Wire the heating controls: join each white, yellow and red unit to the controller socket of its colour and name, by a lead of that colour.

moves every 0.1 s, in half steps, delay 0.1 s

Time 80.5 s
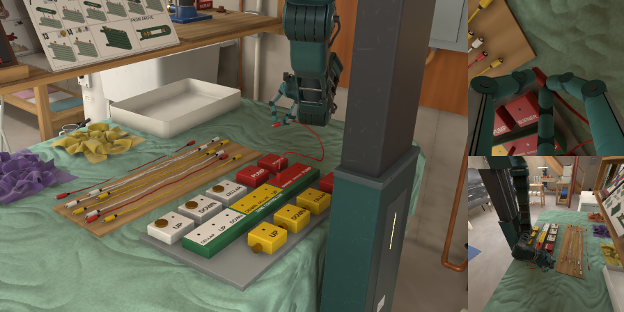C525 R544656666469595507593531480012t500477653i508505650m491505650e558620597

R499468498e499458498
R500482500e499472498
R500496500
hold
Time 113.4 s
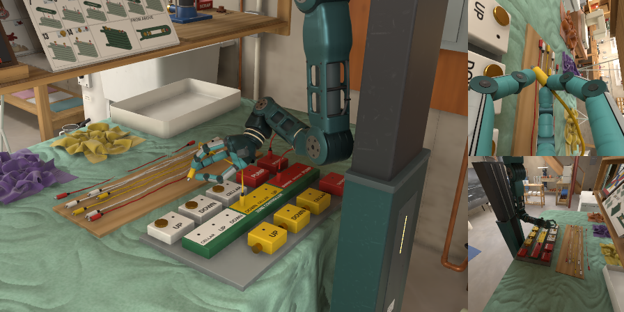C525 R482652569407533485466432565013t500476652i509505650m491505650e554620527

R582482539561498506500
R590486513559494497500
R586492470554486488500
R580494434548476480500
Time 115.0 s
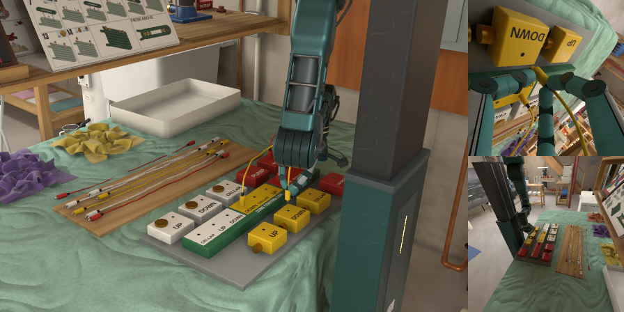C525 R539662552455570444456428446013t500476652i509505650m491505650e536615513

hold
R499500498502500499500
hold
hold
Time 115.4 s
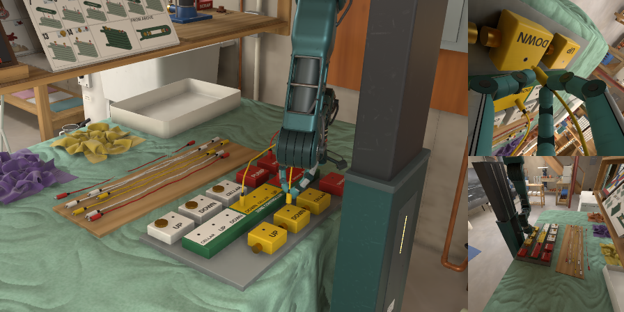C525 R539662552456570443457428445013t500476652i509505650m491505650e536615513

R505506503503500498500
R508510504505500496500
R504512502
R500512500
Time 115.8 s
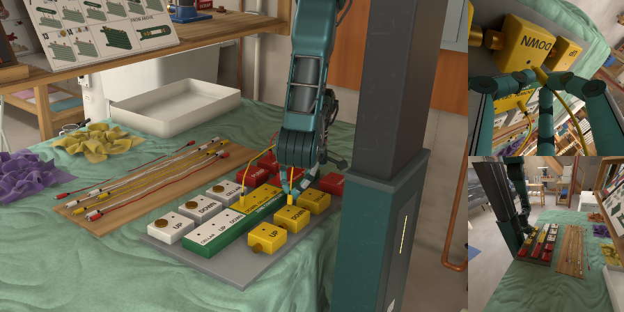C525 R540663553457572445456430443013t500476652i509505650m491505650e535614512

R495510497
R492510496
R493512498
R497512500
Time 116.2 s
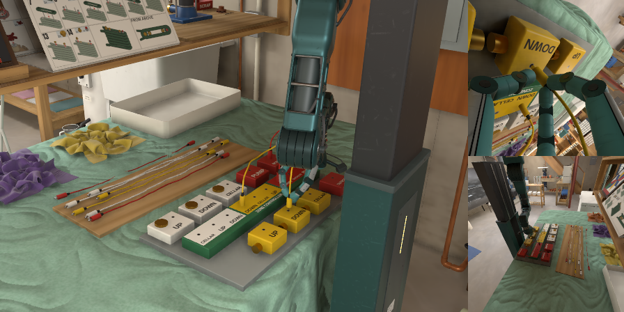C525 R539666552457572445456430443013t500476652i509505650m491505650e536614511

R500516500
R500520500
R499522498
R499522498
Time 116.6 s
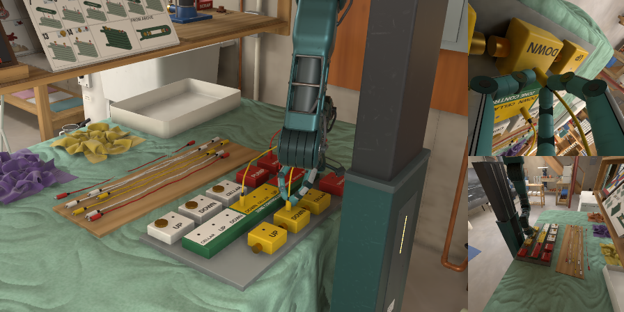C525 R539668552457571445457430443013t500476652i509505649m491505649e536614511

R499516498
hold
hold
R500504500
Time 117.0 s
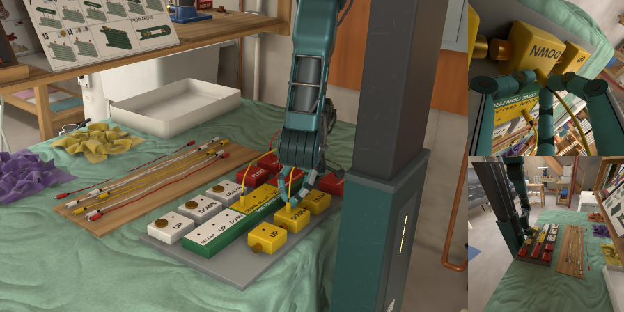C525 R539669552457571444457430444013t500476652i509505649m491505649e536614511

R501496502
R501494502
hold
R500498500
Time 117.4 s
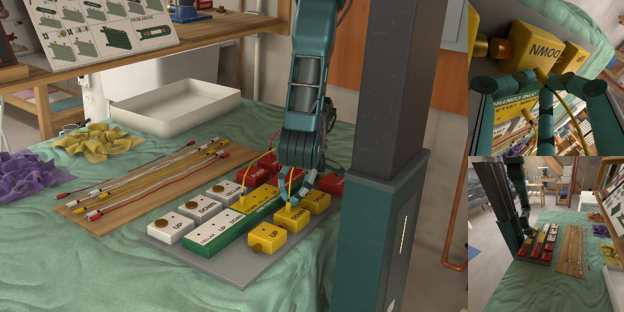C525 R539668552457572445456430443013t500476652i509505649m491505650e536614511

hold
Rt500503500i505503503m495503503
R500502500t500502499i503502502m497502502
Rt500505498i498499500m502499500
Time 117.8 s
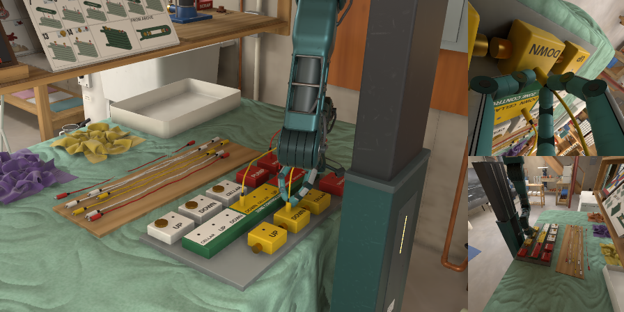C525 R539668552457572445456430443014t500478652i510506650m490506651e536614511

R500504500t500503500i506503502m494504502
R501498504i506504502m493504502
R510480523503502500500i507504502m492505502
R520458545508504504500i503502501m497502501
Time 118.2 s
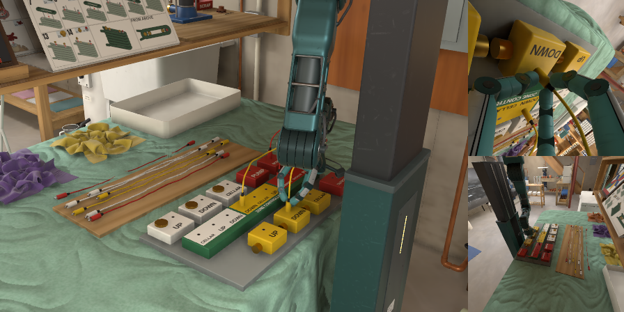C525 R539668553457572445456430443020t500481652i515509653m484509653e536615513

R529444569518510506500i500500499m501500500
R534440585527512509500i499499499
R540440593536514510500
R548442592540516509500
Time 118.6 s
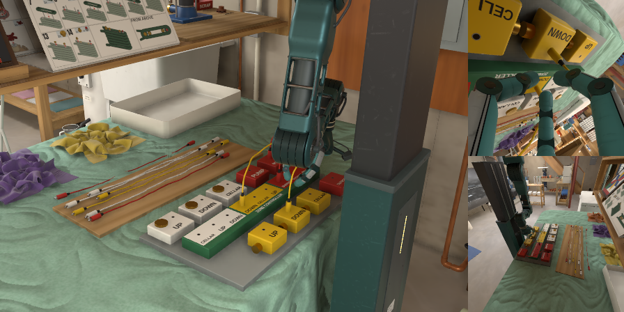C525 R545657568450577460455438436021t500481652i516509652m484509653e535619527

R555444586543516506500
R560442580547514504500
R567440572550514499500
R571438564550516496500
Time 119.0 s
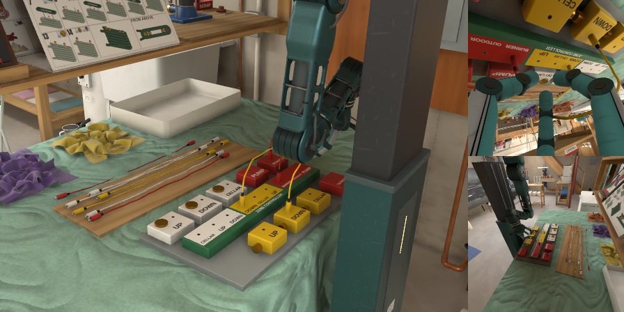C525 R557645587445583492450459424021t500481652i516509652m484509653e539621539

R571436554546514494500
R564442542539512492500
R539464523523508494500
hold
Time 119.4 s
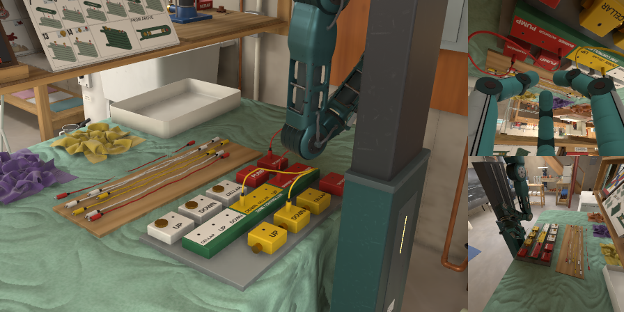C525 R571632598450583524440487421021t500481652i516509652m484509653e544622545

hold
R497500500
hold
hold
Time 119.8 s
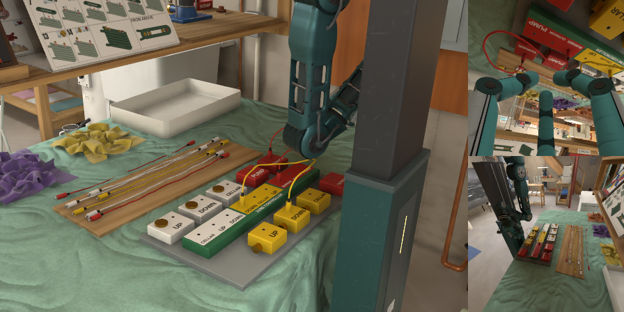C525 R571632598450583524440487421021t500481652i516509652m484509653e545622545

R466498522488496502500t500502500i499499500m502499499
R431496545477494503500t500503499i497498499m504498498
R406506559475498497500t500508496i490494495m512493494
R402518560480504491500t500501500i499500500m501499500
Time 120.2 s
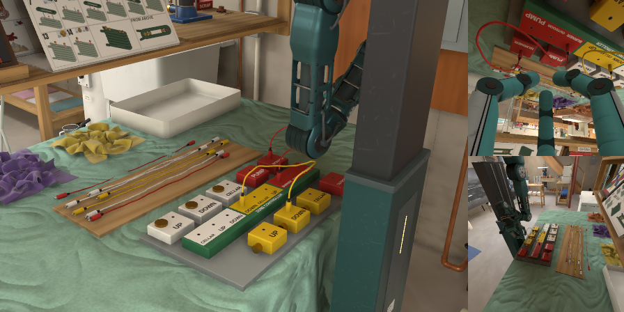C525 R560632606449585512442477422013t500485651i513508651m488507651e547622547

R401526555486508483500t500505498i494496497m506496497
R403526551492510481500t500497502i504502503m494503503
R402528550500512477500
R399530549503514475500
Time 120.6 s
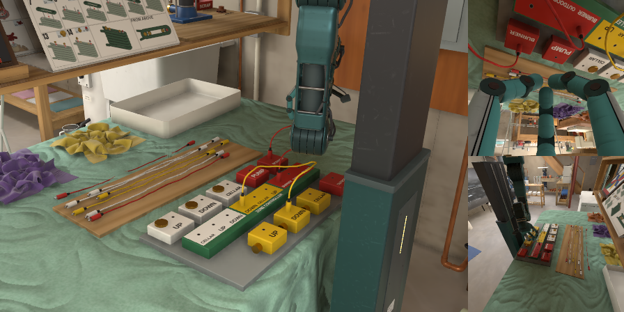C525 R542637615460591508435478427009t500486651i511506651m490506650e547622548

R396534549508514471500
R392536550514516466500
R390538548521516463500
R389536547528514458500
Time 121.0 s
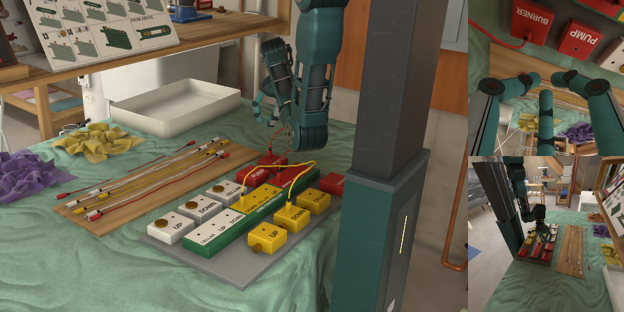C525 R519645628487597520424503435016t500484652i514508652m486508652e542622555

R392536544531510455500
R400532541532506454500
R412530537530500454500
R424526532526494452500
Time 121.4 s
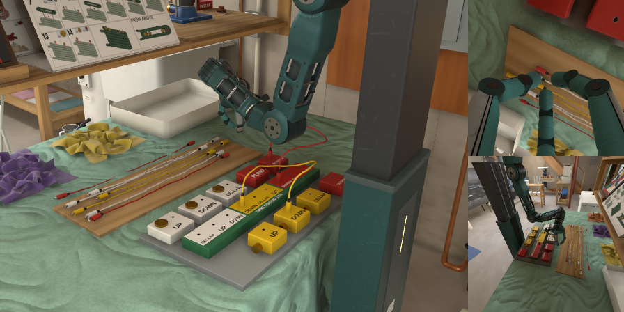C525 R499652637520589541429542444016t500484652i514508652m486508652e526618563

R436524528521490453500
R446522522517488454500
R460518517512488460500
R479512509504492476500
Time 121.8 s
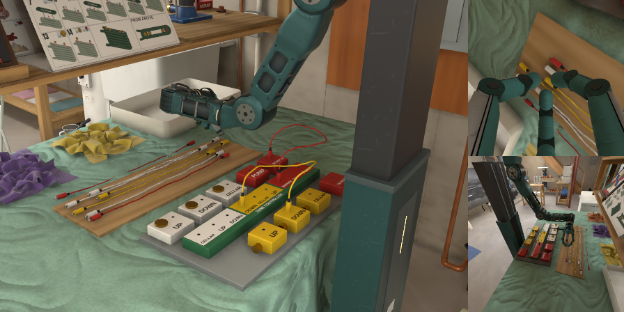C525 R489655642542574553449567446016t500484652i514508652m486508652e509610569

hold
hold
hold
hold
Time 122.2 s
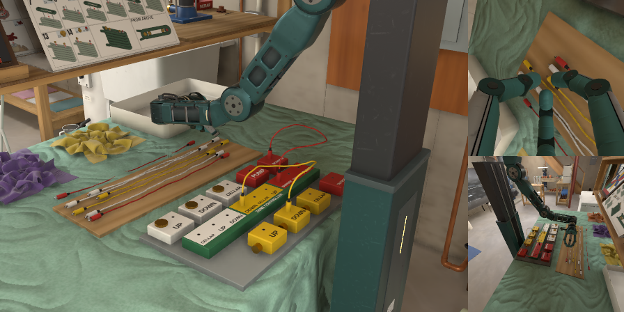C525 R487656643545570555455571446016t500484652i514508652m486508652e507609570

hold
R500506500
R500520500e500518500
R500538500e498536501
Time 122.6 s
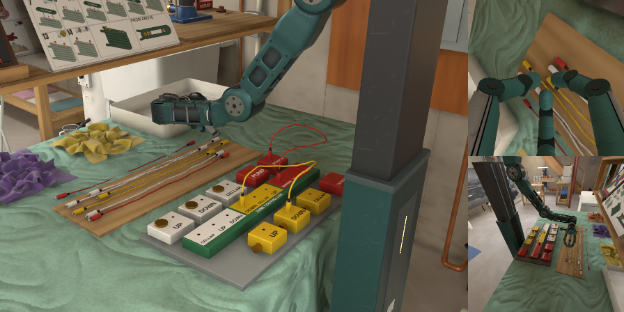C525 R487657643545571554455571446016t500484652i514508652m486508652e507610570

R500550500e498546501
R498550501e498542501
R500548500e498542501
R500542500e500542500
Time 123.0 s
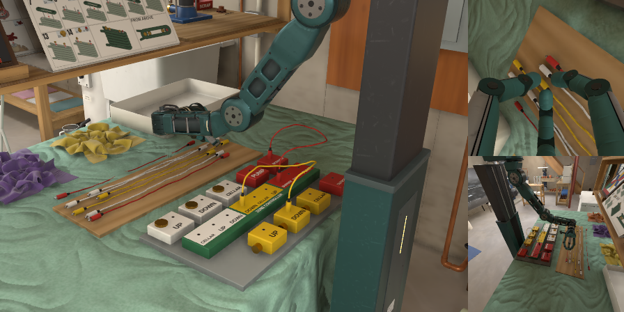C525 R487668643545571554455571446016t500484652i514508652m486508652e507619570

R500530500e505546496
R500514500e505530496
hold
hold
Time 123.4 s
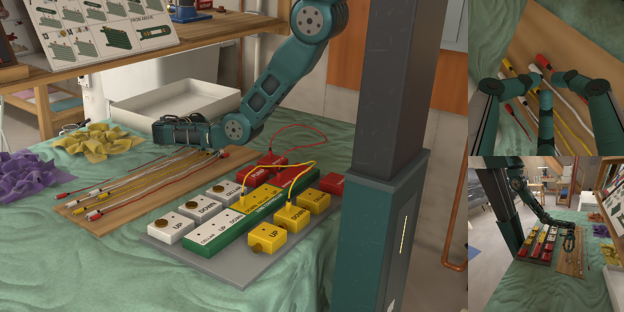C525 R487672643545571554455571446016t500484652i514508652m486508652e507625570

hold
hold
R510518513
R519534524
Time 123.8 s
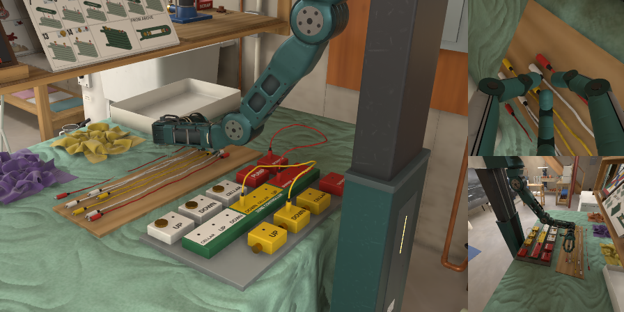C525 R487672643545571555455571446016t500484652i514508652m486508652e507624570

R525544529
R524540527
R520526525
R516512520
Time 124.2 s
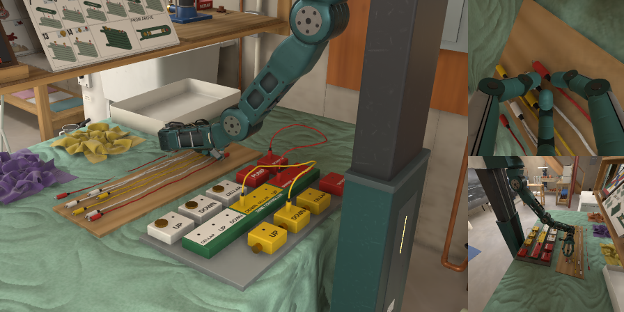C525 R492681649545571554455571446016t500484652i514508652m486508652e506622575

R510510513
R504512505
R500508500
hold
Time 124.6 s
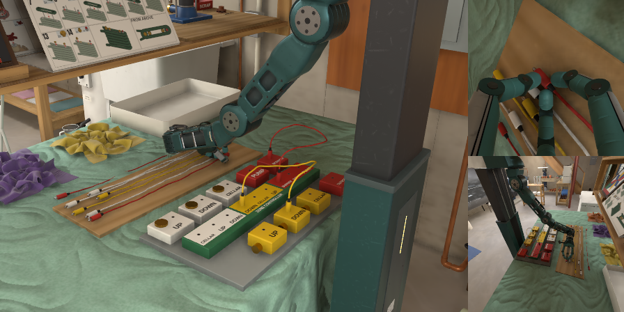C525 R494682651545571555455571446015t500484652i514508652m486508652e506621576

hold
Rt500493501i487493495m513493495
Ri482489488m518489488
hold
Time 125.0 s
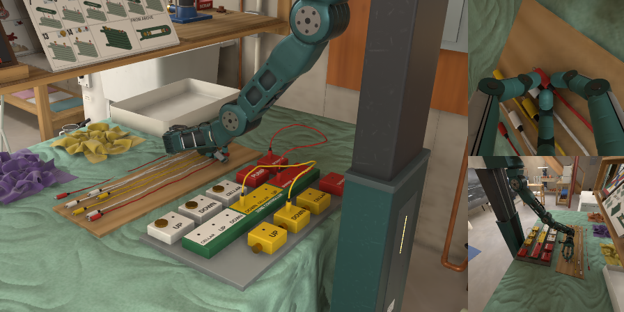C525 R494683651545571554455571446011t500479653i509505651m491505650e506621576

Ri487493491m513493491
hold
hold
hold
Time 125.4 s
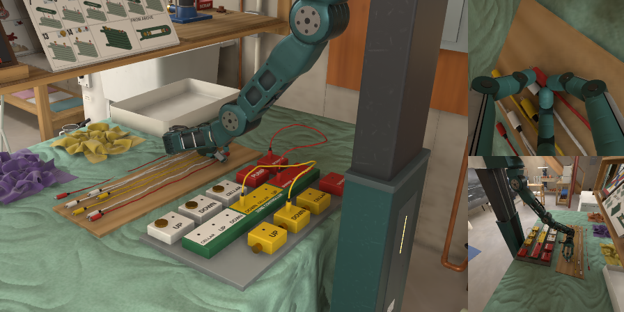C525 R494683651545571554455571446012t500477653i508505650m491505650e506621576

hold
hold
R499478498495506504500
R499454496492512509500
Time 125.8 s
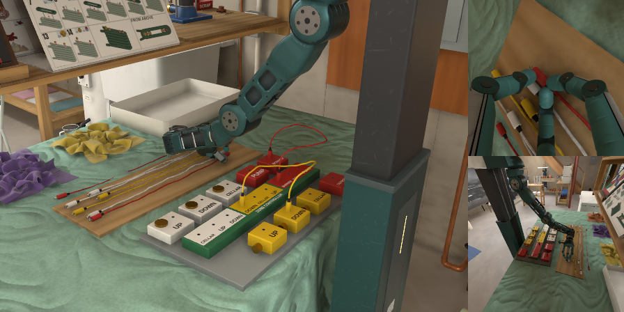C525 R494683651545571554455570445012t500477653i508505650m491505650e507622576

R498442488485520517500
R499442480481528521500
R497452474479530522500
R497464474481528521500
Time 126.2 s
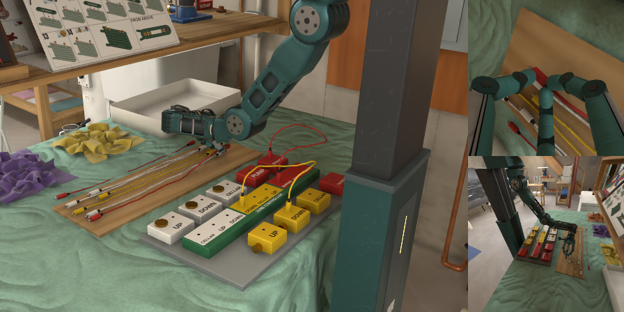C525 R493670647542583536435555448012t500477653i508505650m491505650e509623576

R498482481487518513500
hold
hold
hold
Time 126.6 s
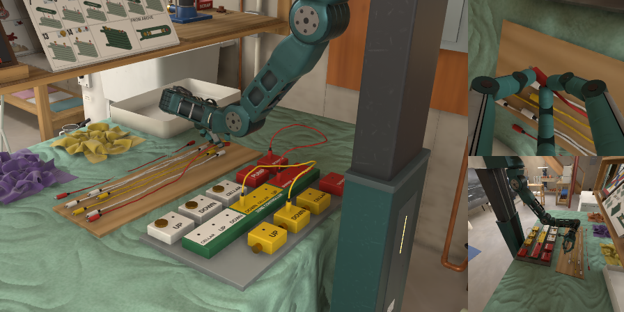C525 R493668644540587528428548450012t500477653i508505650m491505650e508622578

R500496500500502500500
R500486500e498486501
R500472500500500500500e498470501
R500458500e500458500
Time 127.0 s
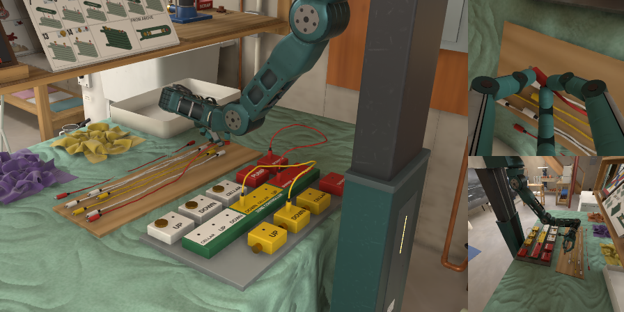C525 R493665644540588527428548451012t500477653i508505650m491505650e508619578

R500448500e500456500
R500448500e500458500
R500454500e500458500
R500460500e500458500
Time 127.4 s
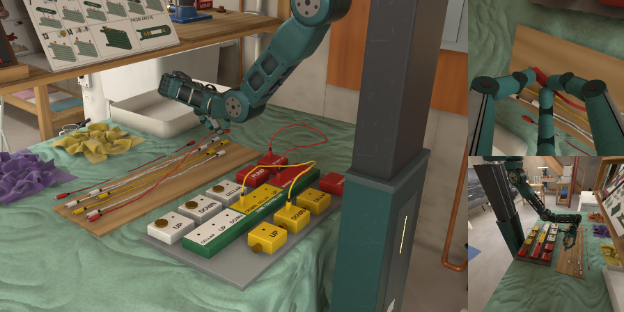C525 R493655644540587527428548450012t500477653i508505650m491505650e508610578

R500460500e500458500
R500458500e500458500
R500456500e500458500
R500458500e500458500
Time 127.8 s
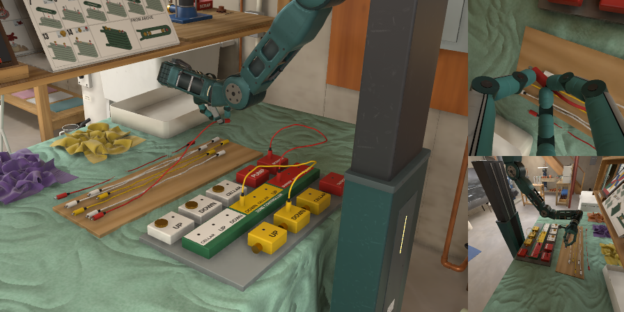C525 R493646644540587527428548450012t500477653i508505650m491505650e508602578

R500460500e500458500
R500464500e500458500
R500474500e500460500
hold
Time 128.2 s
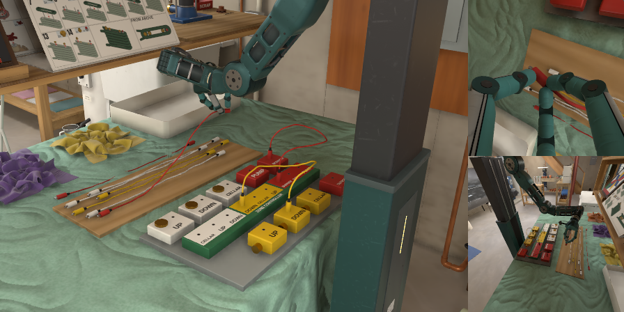C525 R493639644540587527428548450012t500477653i508505650m491505650e508593578

hold
hold
hold
hold
R509498495505502522500
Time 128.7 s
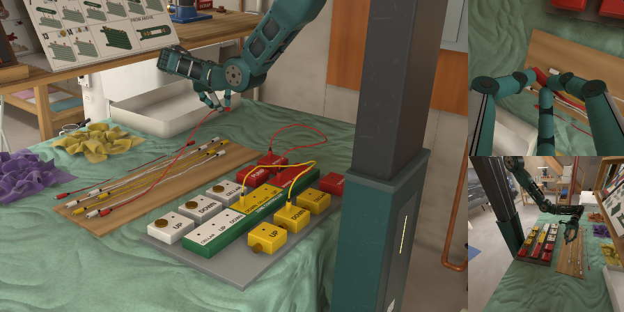C525 R493639644540587527428548450012t500477653i508505650m491505650e508592578

R518500491506502543500
R534502481507502553500
R546502471504502553500
R563508460499504554500
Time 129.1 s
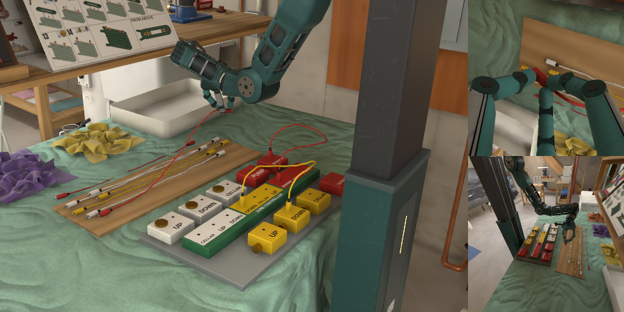C525 R497639641514594531416527453012t500477653i508505650m491505650e524602569

R572512453495508555500
R585516446491512553500
R592520440490516549500
R593522437486524544500
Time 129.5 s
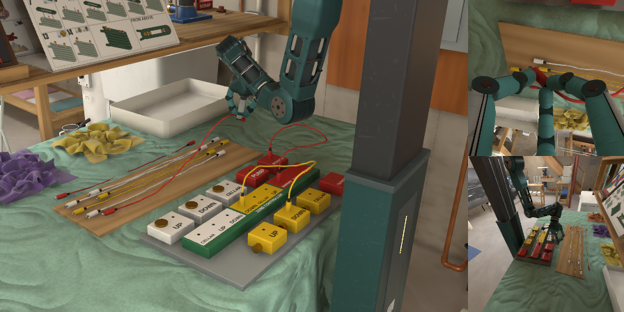C525 R514643629475593527409487460012t500477653i508505650m491505650e543608552

R588524438485530542500
R581526444485534540500
R573526447487538536500
R564526452488540533500
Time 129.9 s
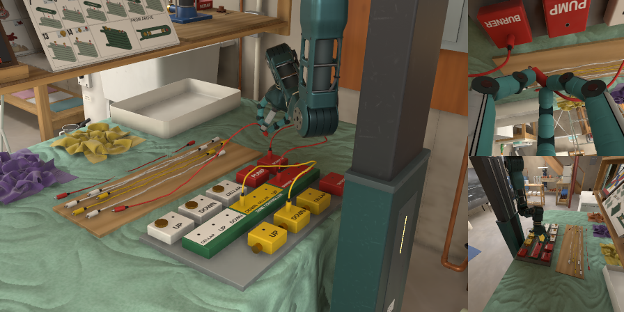C525 R529647618456586526410460481012t500477653i508505650m491505650e548608536

R558526457488542533500
R551530462488542533500
R545532467489542531500
R537536473491542530500
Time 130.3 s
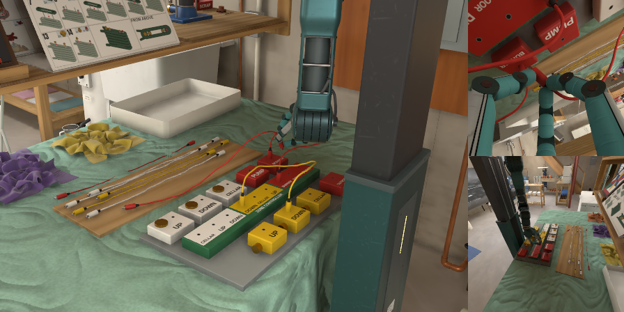C525 R540653610445576534422439511012t500477653i508505650m491505650e542606528

R530540476489542531500
R522546485490540533500
R514546492492534532500
R506532495495520522500
